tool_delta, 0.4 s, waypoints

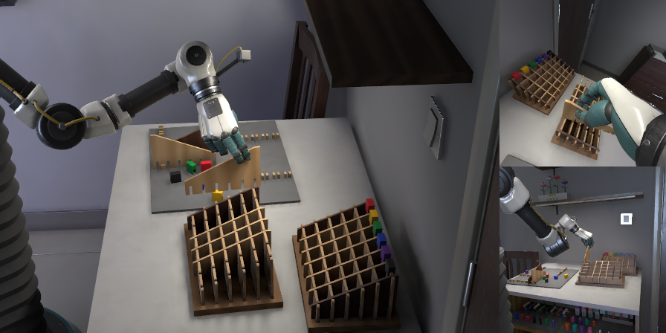R -25 842 1401, 37 93 2, 12 -3 -99, 0, tips 16 39 124, 24 53 125, 7 54 125, -10 43 56, -22 42 51. Base. Camera 1067, -1 53 85, 100 1 0

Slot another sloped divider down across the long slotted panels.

R496505515498499506501t503517494i498491496m499492496r500499500l500500500 B500500500
